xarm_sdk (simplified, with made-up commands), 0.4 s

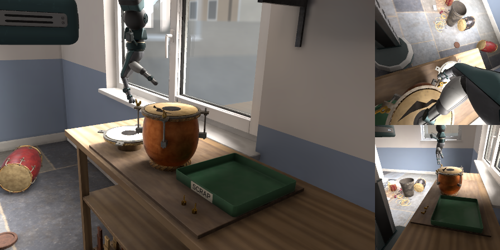R 448 285 1059, 32 -51 -80, -42 68 -60, 96, tips 15 -12 123, 21 105 125, 4 106 125. Camera -34 -671 1274, 55 78 -30, 82 -57 4
arm.set_servo_cartesian([448.4, 285.3, 1059.4, -143.0, 0.1, -148.0])
arm.set_gripper_position(850)
arm.move_thumb(15.3, -12.2, 122.9)
arm.move_index(21.1, 104.6, 124.6)
arm.move_middle(3.8, 106.4, 125.4)

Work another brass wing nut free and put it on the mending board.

arm.set_servo_cartesian([426.4, 296.8, 1057.5, -143.0, 0.1, -191.2])
arm.move_index(21.2, 106.1, 124.4)
arm.move_middle(3.8, 105.6, 125.6)
